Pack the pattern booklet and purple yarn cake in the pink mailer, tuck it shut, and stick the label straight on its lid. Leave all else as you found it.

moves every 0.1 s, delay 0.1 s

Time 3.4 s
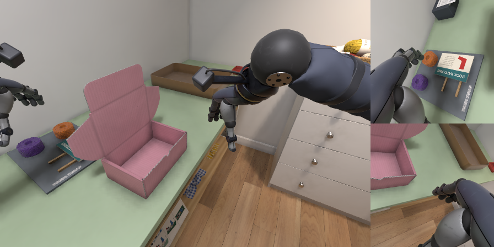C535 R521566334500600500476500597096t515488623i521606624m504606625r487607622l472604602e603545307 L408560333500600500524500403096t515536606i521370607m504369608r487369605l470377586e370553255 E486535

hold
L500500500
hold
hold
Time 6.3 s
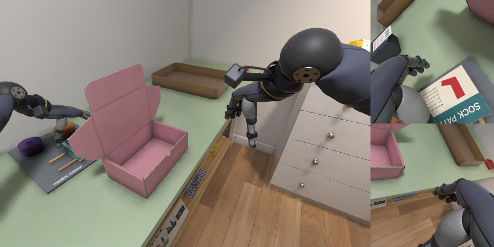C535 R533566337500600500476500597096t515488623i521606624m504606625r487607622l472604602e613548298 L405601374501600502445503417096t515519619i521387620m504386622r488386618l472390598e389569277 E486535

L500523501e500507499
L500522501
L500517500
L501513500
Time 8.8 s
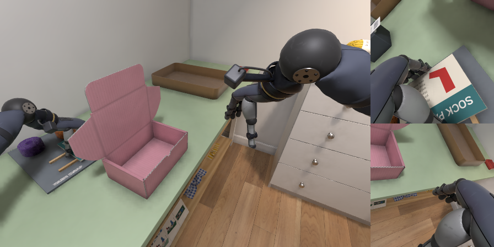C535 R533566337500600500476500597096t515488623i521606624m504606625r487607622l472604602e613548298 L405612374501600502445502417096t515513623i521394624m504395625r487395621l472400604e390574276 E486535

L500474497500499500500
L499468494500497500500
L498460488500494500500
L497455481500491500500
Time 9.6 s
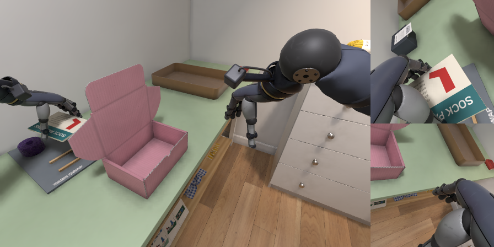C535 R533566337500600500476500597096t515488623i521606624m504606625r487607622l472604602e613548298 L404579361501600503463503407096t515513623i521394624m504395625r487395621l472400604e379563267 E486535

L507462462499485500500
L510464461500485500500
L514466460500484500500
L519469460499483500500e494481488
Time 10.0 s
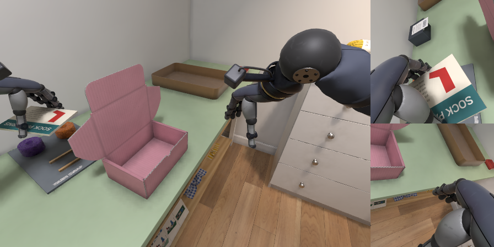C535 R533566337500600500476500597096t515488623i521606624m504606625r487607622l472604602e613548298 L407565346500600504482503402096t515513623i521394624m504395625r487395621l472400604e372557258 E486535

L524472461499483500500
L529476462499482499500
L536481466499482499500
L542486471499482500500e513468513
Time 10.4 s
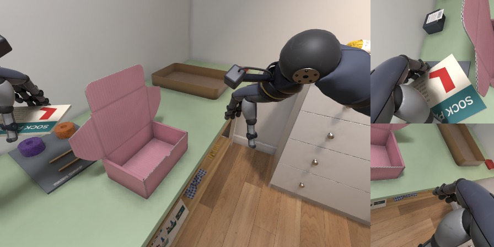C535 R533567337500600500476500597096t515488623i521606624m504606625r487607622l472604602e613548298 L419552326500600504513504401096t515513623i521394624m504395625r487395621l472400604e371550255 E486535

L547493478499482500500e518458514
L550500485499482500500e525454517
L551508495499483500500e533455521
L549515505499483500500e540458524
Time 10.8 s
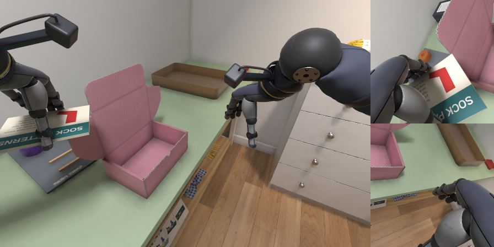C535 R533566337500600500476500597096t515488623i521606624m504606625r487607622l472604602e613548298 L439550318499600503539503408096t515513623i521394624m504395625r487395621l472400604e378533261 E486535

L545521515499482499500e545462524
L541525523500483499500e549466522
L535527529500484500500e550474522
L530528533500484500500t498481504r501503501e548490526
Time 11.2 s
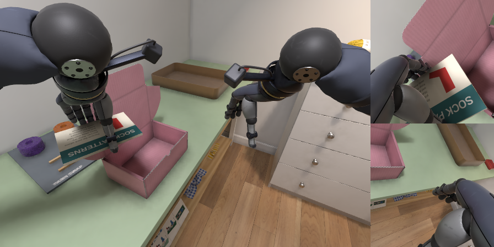C535 R533566337500600500476500597096t515488623i521606624m504606625r487607622l472604602e613548298 L457558324498600502560502420096t515513623i521394624m504395625r487395621l472400604e398516271 E486535

L525530536501485500500e543507529
L520532539501487499500e539517529
L515531541500488499500
L511531541500489500500
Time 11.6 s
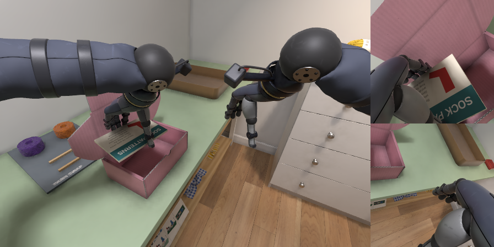C535 R533566337500600500476500597096t515488623i521606624m504606625r487607622l472604602e613548298 L468572339498600501576503436096t514512623i521394624m504395625r488395622l472400604e418516283 E486535

L508530538501490500500t500482504i499510503
L505527533501492500500e522533518
L502521523501495500500e512532514
L499514513501497500500e504525509
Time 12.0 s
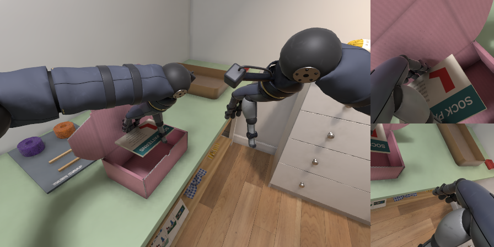C535 R533566337500600500476500597096t515488623i521606624m504606625r487607622l472604602e613548298 L472585356497600501586503448096t514512623i521394624m504395625r488395622l472400604e431529293 E486535

L499506506
hold
hold
hold
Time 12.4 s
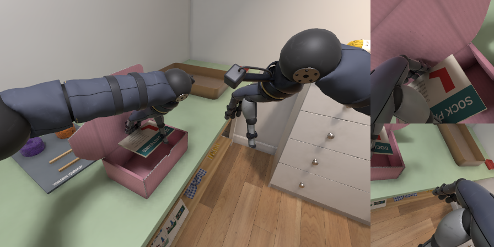C535 R533566337500600500476500597096t515488623i521606624m504606625r487607622l472604602e613548298 L472589360497600502587503451096t514512623i521394624m504395625r488395622l472400604e433535295 E486535

L499504500t501482504r500503501
L499510500e498512503
L500519499e496520504
L500526500e497525505
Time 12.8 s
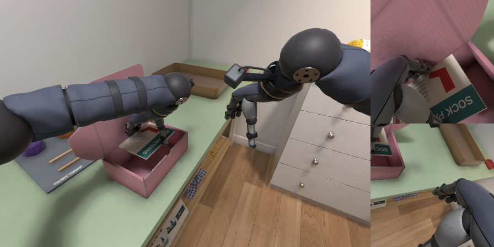C535 R533566337500600500476500597096t515488623i521606624m504606625r487607622l472604602e613548298 L472592360497600502587503451096t515512623i521394624m504395625r488395622l472400604e433538296 E486535

L500531500e496528504
L500533500e498525503
L500530500e500525503
L500526499e499526502
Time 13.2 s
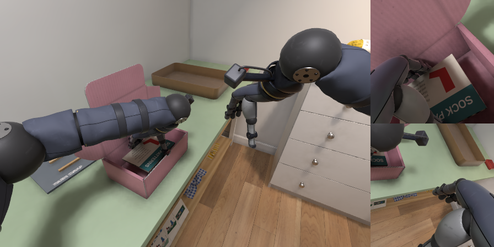C535 R533566337500600500476500597096t515488623i521606624m504606625r487607622l472604602e613548298 L472606360497600502587503451096t515512623i520394624m504395625r487395622l472400604e431549297 E486535

L500521499
L500515500
L500509500
L500506500t499487503i500508502m500504500r500502500
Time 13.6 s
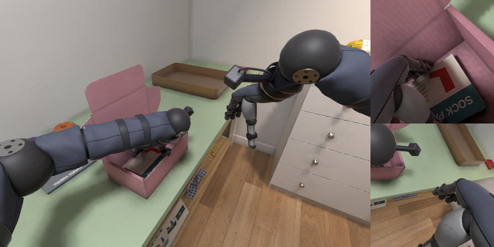C535 R533567337500600500476500597096t515488623i521606624m504606625r487607622l472604602e613548298 L472614360497600502587503451096t515512623i520394624m504395625r487395622l472400604e431557298 E486535

Lt500496501i500503501m500501500r500501500
Lt500501500i500499500m500499500r500499500l500499499
Lt500502499i500497499m500497500r500497499l500498498
L500503499t500503498i500497498m500496499r500497499
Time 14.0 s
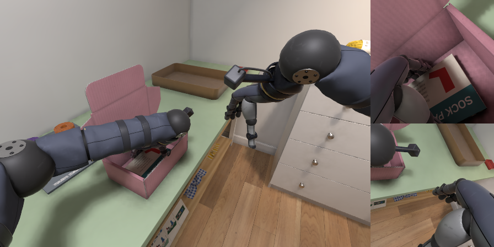C535 R533567337500600500476500597096t515488623i521606624m504606625r487607622l472604602e613548298 L472615360497600502587503451096t515513623i521393624m504395625r487394622l472400604e431558298 E486535

Lt500502499m500497499l500498499
Li500499499
Li500497498
Lt501502499
Li500492497
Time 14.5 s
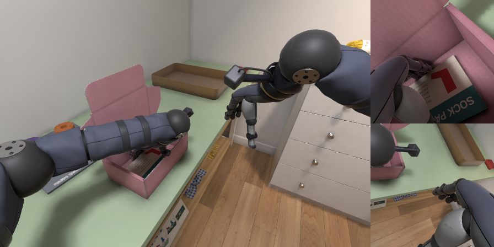C535 R533567337500600500476500597096t515488623i521606624m504606625r487607622l472604602e613548298 L472615360498600502587503451096t515514622i520394624m504392624r487392621l472397603e431558298 E486535

Lt501503499i500492496m500498500
Li500496498
Lt500503499i500500499
L500501500
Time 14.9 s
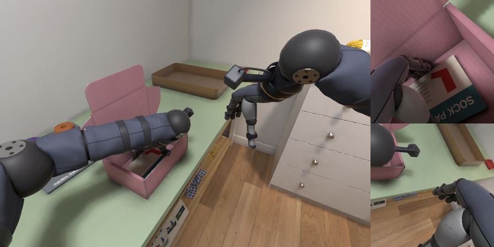C535 R533567337500600500476500597096t515488623i521606624m504606625r487607622l472604602e613548298 L472615360497600502587503451096t516515621i520391623m504391624r487392621l472397603e431558298 E486535

L500496500m500499499
L500487500m500499499
L499474500t500499500
L499465499
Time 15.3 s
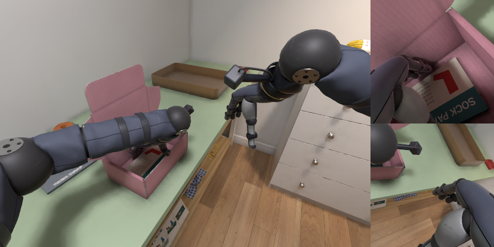C535 R533567337500600500476500597096t515488623i521606624m504606625r487607622l472604602e613548298 L472611360497600502587503451096t515517621i520393624m504391624r487392621l472397603e431557298 E486535

L499461496e498476498
L499461492e496470496
L497467482r500498499l500498499e489467493
L494475471i501496498l500497498e483465490
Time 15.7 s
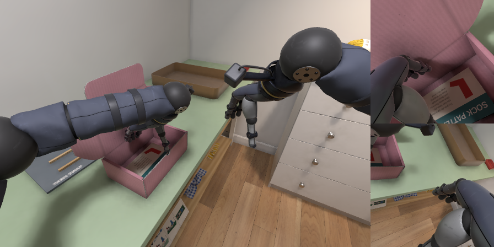C535 R533566337500600500476500597096t515488623i521606624m504606625r487607622l472604602e613548298 L472594357497600502587503451096t515516621i520393624m504390623r487391621l472397603e430546297 E486535

L490483460l500497498e477463485
L487489453l500497498e476460481
L485493451499500499500e477461478
L482494451e475469477
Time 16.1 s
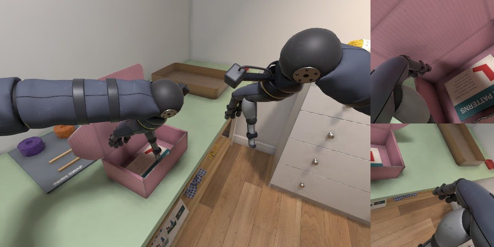C535 R533566337500600500476500597096t515488623i521606624m504606625r487607622l472604602e613548298 L467587339497600503587503450096t515516621i521394624m504390623r487390620l472393600e421530291 E486535

L478495453e476470474
L474497455t500498502i500505502m500504502r500504502l500504503e478467470
L469499459t500492504r500505502e473477470
L465499464t500496502m500505501e466491471
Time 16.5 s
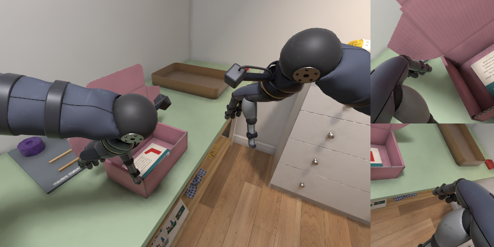C535 R533566337500600500476500597096t515488623i521606624m504606625r487607622l472604602e613548298 L457585319498600503587503450096t515515622i521396625m504392624r487391621l472394601e410515279 E486535

L459501473498500500500t500495502m500505501r500504500l500503502e461501471
L453503483m500504500r500504500l500503502e459507469
L451504494l500502501e460512469
L451505504i500498499m501500500e465515471
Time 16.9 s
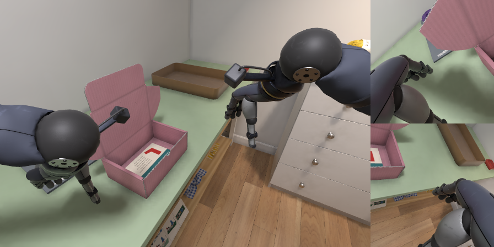C535 R533566337500600500476500597096t515488623i521606624m504606625r487607622l472604602e613548298 L438586309499600501587502450096t515509624i521399626m504398625r487397621l472398604e393514265 E486535

L453505514t500494501i500502500m500502500e471516475
L454505521500500500500t500499500i500500499m500501500l500498499e477516479
L456506525t500496501l500500501e483514485
L458506528500499500500t500502499i500494498e488513491
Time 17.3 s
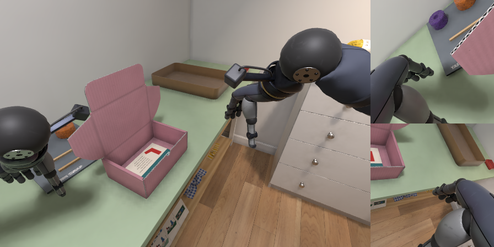C535 R533566337500600500476500597096t515488623i521606624m504606625r487607622l472604602e613548298 L417588316499600500587501450089t515506625i521403627m504399625r487398621l472398603e379521254 E486535

L460505532t500502500e493511497
L461505534500500500500e496510501
L462505536e499508505
L464504537501500500500e502508510
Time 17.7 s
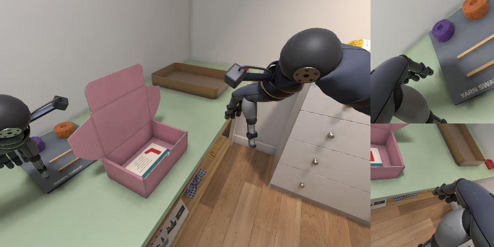C535 R533566337500600500476500597096t515488623i521606624m504606625r487607622l472604602e613548298 L401590328499600500587500451092t515508624i520402626m504399625r487398621l472401605e375527252 E486535

L465504538e504508514
L466504538e506509517
L466504539e509508520
L467504539e512509523
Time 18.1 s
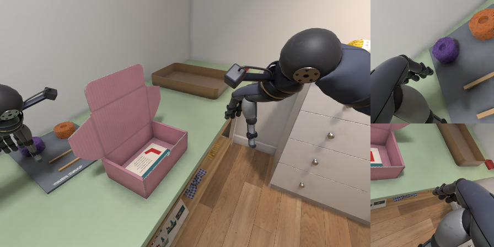C535 R533566337500600500476500597096t515488623i521606624m504606625r487607622l472604602e613548298 L383592346500600499587500451092t515508624i520402626m504399625r487398621l472401605e377530257 E486535

L468504539501500500500e514512526
L469504539e517515528
L472505535e518516527
L477506530e519517526
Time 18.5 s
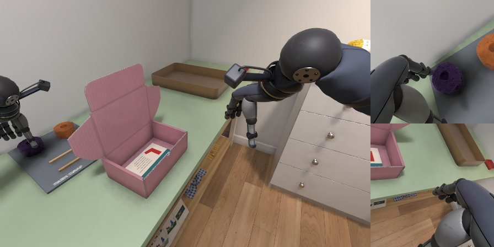C535 R533566337500600500476500597096t515488623i521606624m504606625r487607622l472604602e613548298 L368594363500600499587499451092t515508624i520402626m504399625r487398621l472401605e383535268 E486535

L485506521e516512520
L493505513e511508513
L498502506e504506506
Le501501502
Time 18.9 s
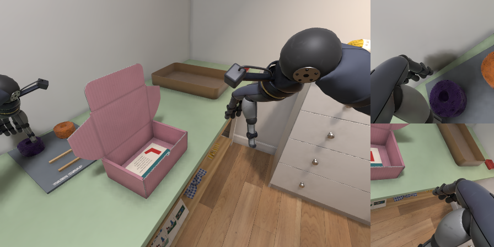C535 R533566337500600500476500597096t515488623i521606624m504606625r487607622l472604602e613548298 L362597370500600500587500451092t515508624i520402626m504399625r487398621l472401605e390541277 E486535

L500500501
hold
hold
L500505500t500499500i501498499r500501500
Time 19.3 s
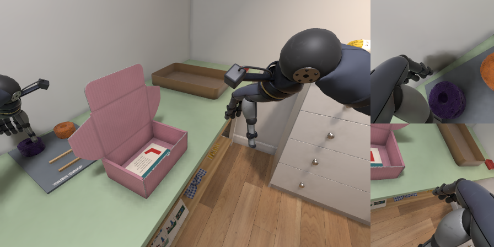C535 R533566337500600500476500597096t515488623i521606624m504606625r487607622l472604602e613548298 L362597371500600500587500451092t515508624i520402626m504399625r487398621l472401605e390542277 E486535

L498511500t500496501i501496499m500501500r500503500l500501500
L497518501t500497500i500497499m500502500r500503500
L497523502i500498499
L499524502i500502499m500502500
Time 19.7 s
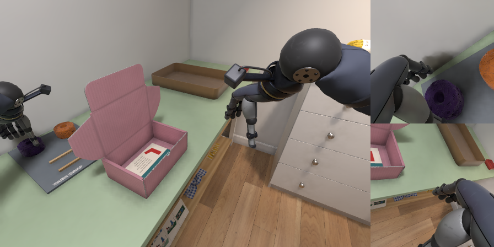C535 R533566337500600500476500597096t515488623i521606624m504606625r487607622l472604602e613548298 L361601371500600500587500451090t515505625i521400626m504400625r487400621l473404606e390544278 E486535

L499520500t500497500i500501500m500502500
L500514500t499500500i500501500m500501500
L500510500
Lt500502500
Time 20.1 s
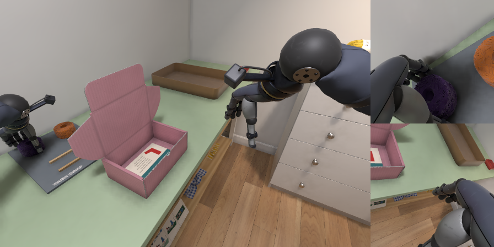C535 R533566337500600500476500597096t515488623i521606624m504606625r487607622l472604602e613548298 L361611371500600500587500451087t515503625i521401626m504402625r487401621l473405607e390549279 E486535

L500501500
Lt500496500i500503500m500504500r500505500l499505502
Lt500489500i500511500m500512500r500512500l499513502
Lt500489500m500512500r500512500l499513502
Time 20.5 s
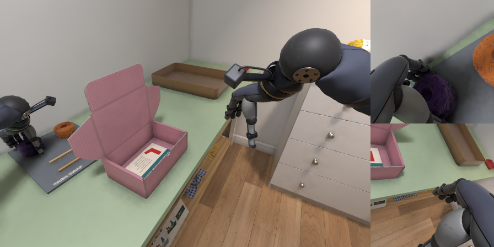C535 R533566337500600500476500597096t515488623i521606624m504606625r487607622l472604602e613548298 L361612372500600500587500451083t515502625i521404626m504404625r487404621l473408608e390550279 E486535

Lt500490499i500510499m500512500r500512500l500511500
Lt500494500i500510499m500504500r500512500l500503500
Lt500499500i500499500m501500500r500503500l500496500
Lt500494501i500499501m500500499
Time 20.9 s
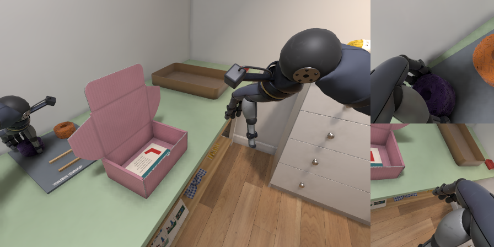C535 R533566337500600500476500597096t515488623i521606624m504606625r487607622l472604602e613548298 L361612371500600500587500451066t515496624i521415625m504414625r487420621l472420609e390550279 E486535

Lt500488500i500501500m500502499r500497500
Lt500487500i500506500m500504500
Lm500505500
Lt501488500i500508500m500507500r500502500l500502500
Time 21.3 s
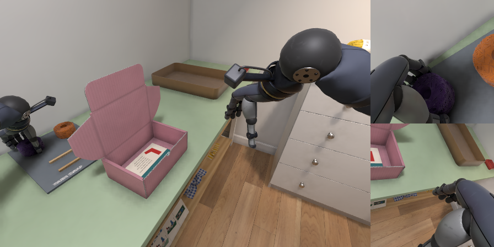C535 R533566337500600500476500597096t515488623i521606624m504606625r487607622l472604602e613548298 L361612371500600500587500451064t515492625i521413625m504412625r487417621l472416609e390550279 E486535

Lm500507499
Lt501489499r500503500
L501499500t500489499i500507500l500501500
L501495500
L500489499t500488499i500508500m500507500r500502500l500502500
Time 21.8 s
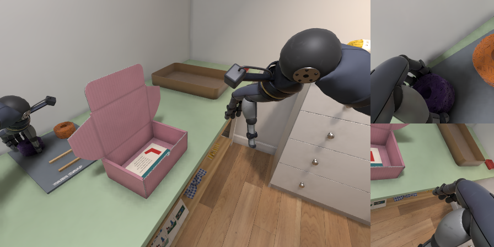C535 R533566337500600500476500597096t515488623i521606624m504606625r487607622l472604602e613548298 L361612371500600500587500451060t516490625i521415626m504415625r487420622l472418609e390550279 E486535

L501480497
L504472494
L511470486e490474485
L519471477e485471478
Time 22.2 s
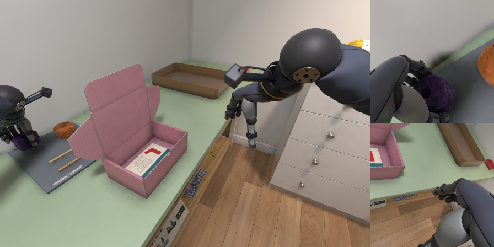C535 R533566337500600500476500597096t515488623i521606624m504606625r487607622l472604602e613548298 L362602369500600501587500451057t516489624i521417626m504417625r487422622l472420609e389545277 E486535

L525476469
L530481463t500487499i500508499m500507499r500502500l500502500
L533487460
L535490460e487485473
